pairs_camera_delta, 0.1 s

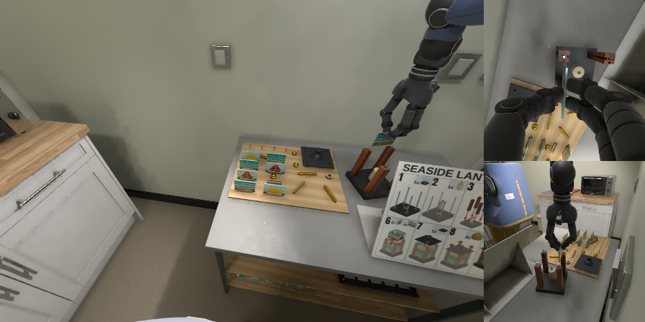R 520 -105 663, 1 77 64, 14 63 -76, 0, tips 0 -11 176, 15 10 178, -15 10 178. Base. Camera 611, -1 -74 -68

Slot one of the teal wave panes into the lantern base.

position x=+2 y=+6 z=+6 rotation rx=+0.2 ry=+0.2 rz=-0.4 grip=+1 thumb thumb_x=+0 thumb_y=+13 thumb_z=-6 index index_x=+0 index_y=-10 index_z=-4 middle middle_x=+0 middle_y=-10 middle_z=-4 | base forward=+0 left=+0 turn_left=+0.0
